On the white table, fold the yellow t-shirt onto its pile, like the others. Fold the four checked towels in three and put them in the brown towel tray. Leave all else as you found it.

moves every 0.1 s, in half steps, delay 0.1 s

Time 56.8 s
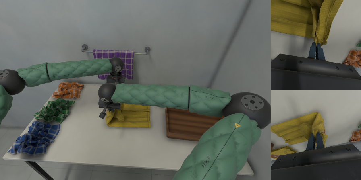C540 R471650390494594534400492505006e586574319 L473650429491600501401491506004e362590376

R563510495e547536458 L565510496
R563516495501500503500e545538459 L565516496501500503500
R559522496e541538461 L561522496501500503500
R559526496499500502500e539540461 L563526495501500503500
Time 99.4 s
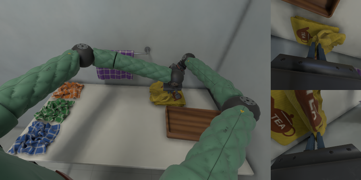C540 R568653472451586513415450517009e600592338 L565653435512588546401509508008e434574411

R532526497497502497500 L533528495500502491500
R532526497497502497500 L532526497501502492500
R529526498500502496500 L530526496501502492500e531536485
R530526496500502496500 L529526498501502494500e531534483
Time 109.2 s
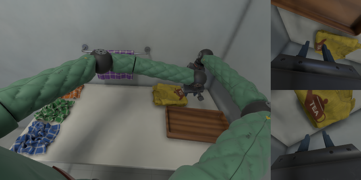C540 R603644464481596518406477524044e609585326 L595646423519589541402517510044e458573399

R498474499e481482522 L498474499e517490486
R498488499
hold
hold
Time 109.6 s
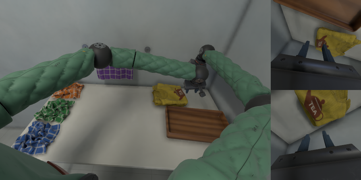C540 R603638464481596518406477524044e609579326 L595641423519589541402517509044e459568399

hold
hold
B498502498
B491509491
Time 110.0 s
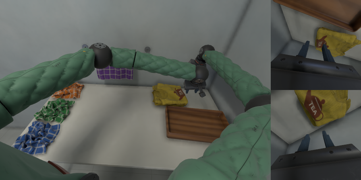C540 R603638464481596518406477524044e609579326 L595641423519589541402517509044e458568399

B480520482
B471531472
B464539466
R483476490503500499500 B462542464
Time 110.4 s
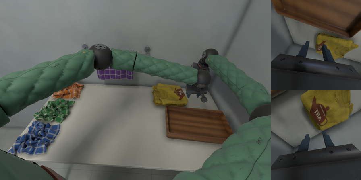C540 R606641452481596518407476529044e604579312 L595643411520590539402516514044e455566394

B460541464
B464536468
B472528476
B482519484
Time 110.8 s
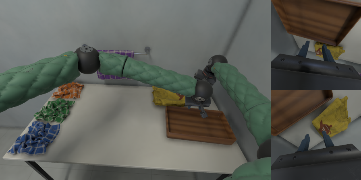C540 R600634422485596522410477538044e588579285 L585637383526589538405518524044e448566383

hold
R511512505
hold
hold
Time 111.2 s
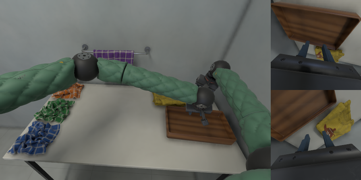C540 R603640417483596521412476541044e582580281 L587642378526590536405516527044e449569377

hold
hold
hold
hold
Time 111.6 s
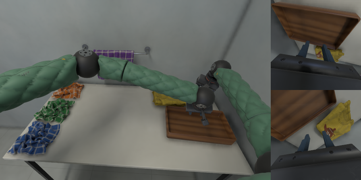C540 R601638416484596522412476540044e583579278 L586640377526589537405517527044e446567379

hold
hold
R494498499499502502500 L484496502500502500500
R480490500498506504500 L463490505503504499500
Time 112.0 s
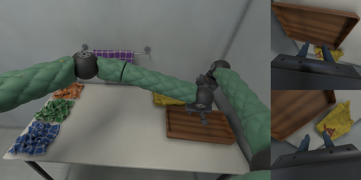C540 R602639416484596522412476540044e582580280 L586641378526589537405517527044e448568378

R470488504498508505500 L444486512503506497500
R465490509494510508500 L433490514505508498500e459500534
R463494510492512512500 L420492521505510498500e439496543
R462498512492516512500 L412494524505512498500e430496550
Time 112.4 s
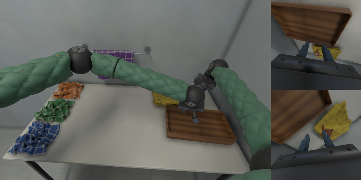C540 R597638418481596520415473546044e582580281 L576640380529588538407517531044e438565387

R460496515493518515500 L409492527508514497500e423494549
R457502514493516515500 L408498525507514499500e421504546
R459494514493516515500 L406490530507512499500
R455494513492516514500 L404492529506512496500e414498540
